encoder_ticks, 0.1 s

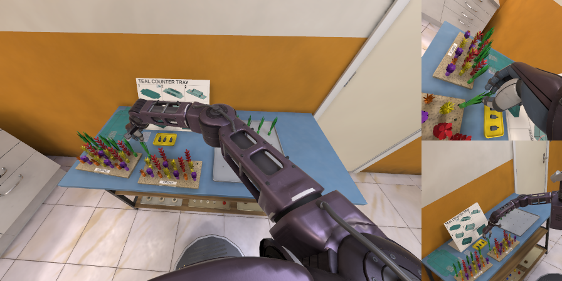R joints 84 -9 -98 51 80 -45 16, 576 205 187, 0 0 -100, 66 76 0, 11, tips 13 28 104, 20 51 105, 5 52 105, -8 35 47, -18 35 43. Torso joints 730. Base. Head -12 50. Camera 127 -16 647, 63 -13 -77, -20 -98 0
3005,1946,935,2629,2958,1534,2231,11,13,28,104,20,51,105,5,52,105,-8,35,47,-18,35,43,730,0,0,2048,1916,2616

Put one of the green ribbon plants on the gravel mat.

2976,1934,958,2611,2925,1536,2220,0,14,39,100,19,46,103,5,47,103,-8,35,48,-18,35,43,730,0,0,2048,1916,2616
